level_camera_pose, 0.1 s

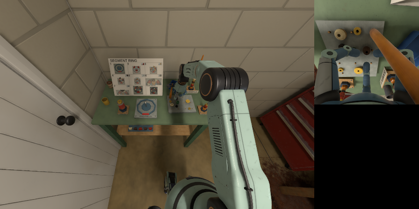R 160 652 544, -7 100 2, 46 1 89, 34, tips 0 -25 133, 22 13 132, -21 12 133. Base. Camera 713, 0 82 58, 100 0 0
R540663386493600502546501589034t500500500i500500500m500500500 B500500500

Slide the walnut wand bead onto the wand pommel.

R540665386493600502546501589034m500500499
